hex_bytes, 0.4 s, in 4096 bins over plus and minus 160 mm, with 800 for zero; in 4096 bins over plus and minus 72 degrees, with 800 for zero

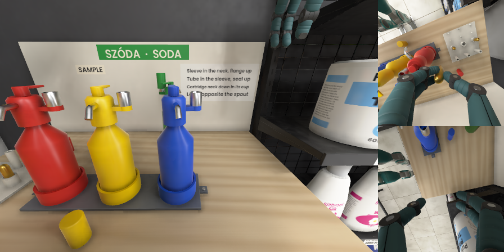R 190 -66 298, -1 100 0, 17 0 99, 59, tips 0 -39 145, 12 38 147, -12 37 147. L -411 -30 292, -1 100 0, -92 -1 40, 8, tips 0 12 145, 12 -11 145, -12 -15 147. Base. Camera 301, 0 37 93, 100 0 0

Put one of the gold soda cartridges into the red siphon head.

80080080080080080086C80080080080080080080080080065341D722808803855FFF800800800800800800800800800800800800
